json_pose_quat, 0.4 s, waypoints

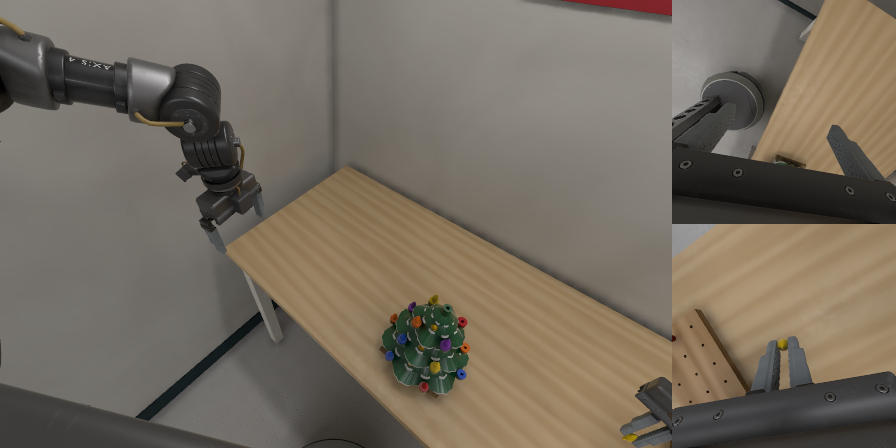R 319 -537 119, -22 26 -94, 77 64 0, 11. L 501 300 337, 0 0 -100, 94 -34 0, 110. Base. Camera 128 15 813, 66 13 -74, 19 -98 0
{"right": {"position": [0.319, -0.537, 0.119], "rotation": [0.157, -0.416, -0.893, -0.072], "gripper": 0.011}, "left": {"position": [0.501, 0.300, 0.337], "rotation": [0.001, 0.819, 0.573, -0.001], "gripper": 0.110}, "base": [0.000, 0.000, 0.000]}

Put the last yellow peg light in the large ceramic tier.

{"right": {"position": [0.396, -0.415, 0.110], "rotation": [0.151, -0.462, -0.870, -0.083], "gripper": 0.008}, "left": {"position": [0.501, 0.300, 0.338]}}
